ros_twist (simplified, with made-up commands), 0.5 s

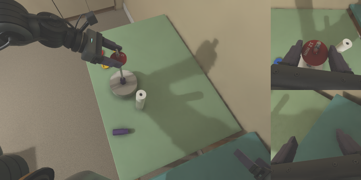R 289 -423 118, 57 20 -80, -1 -97 -25, 94. L 458 173 275, 31 -72 -62, -92 -40 1, 63. Base. Head 19 69. Camera 213 19 657, 34 12 -93, 33 -94 0

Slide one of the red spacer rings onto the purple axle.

right_twist: {linear: {x: 0.000, y: 0.000, z: 0.000}, angular: {x: 0.00, y: 0.00, z: 0.00}}
right_gripper: {position: 0.094}
left_twist: {linear: {x: 0.000, y: -0.001, z: -0.179}, angular: {x: 0.00, y: 0.00, z: 0.00}}
left_gripper: {position: 0.053}
cmd_vel: {linear: {x: 0.000, y: 0.000}, angular: {z: 0.000}}
head: {pan: 0.00, tilt: 0.00}
